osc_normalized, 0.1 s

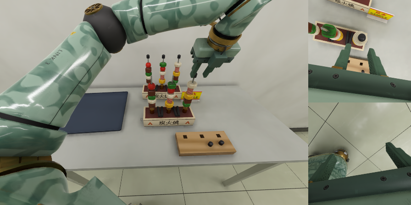R 368 -434 598, 0 0 -100, 0 -100 0, 110. L 573 73 1100, 33 22 -92, 54 -84 -1, 38. Base. Head 30 42. Camera 185 42 1274, 64 37 -67, 50 -87 0

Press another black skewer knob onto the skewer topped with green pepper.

[0.000, 0.000, 0.000, 0.000, 0.000, 0.000, -1.00, -0.063, -0.075, -0.074, 0.000, 0.000, 0.000, 0.32, 0.000, 0.000, 0.000, 0.000, 0.000]
